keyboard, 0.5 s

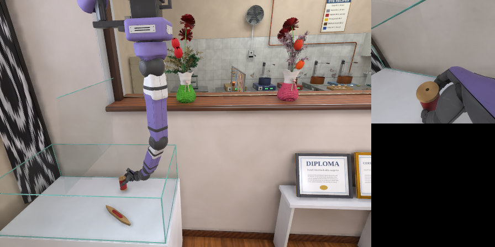R -458 852 1149, -76 64 -8, -10 0 99, 42, tips 15 15 122, 23 72 123, 6 73 122, -8 29 64, -17 31 57. Base. Camera 1568, -1 36 93, 100 3 0

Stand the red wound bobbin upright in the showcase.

> f12 x15
